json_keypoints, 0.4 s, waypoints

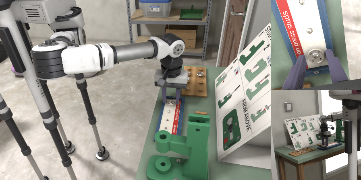R 672 -97 41, 0 0 -100, -100 -5 0, 36. Camera 776 -756 596, -27 75 -60, 95 29 -8
{"arm": {"points": [671.4, -97.7, 160.5, 699.8, -95.9, 40.6, 644.1, -98.5, 40.4]}}

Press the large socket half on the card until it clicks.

{"arm": {"points": [671.4, -97.7, 166.7, 681.8, -96.8, 46.7, 661.8, -97.7, 46.6]}}
